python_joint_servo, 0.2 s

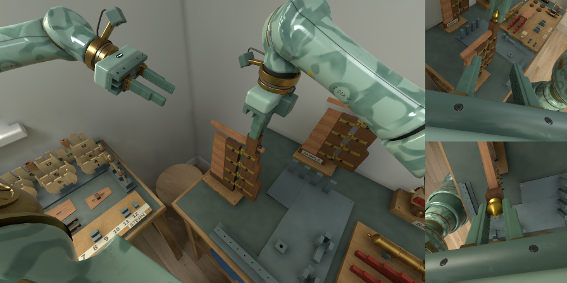R joints 90 -7 -66 74 128 -137 -127, 455 97 326, 2 9 -100, 97 -24 0, 19. L joints 42 98 -31 115 -48 70 -87, 390 303 399, 24 -84 -49, -96 -27 0, 41. Torso joints 358. Base. Camera 130 39 609, 62 34 -71, 48 -88 0
right.servo_j([1.576, -0.124, -1.145, 1.288, 2.239, -2.384, -2.223])
right.gripper.move(0.019)
left.servo_j([0.738, 1.706, -0.540, 2.011, -0.838, 1.229, -1.513])
left.gripper.move(0.041)
torso.move(0.358)
base.move(0.000, 0.000, 0.000)

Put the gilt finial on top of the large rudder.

right.servo_j([1.575, -0.121, -1.147, 1.294, 2.240, -2.383, -2.219])
right.gripper.move(0.033)
left.servo_j([0.738, 1.708, -0.540, 2.012, -0.837, 1.229, -1.513])
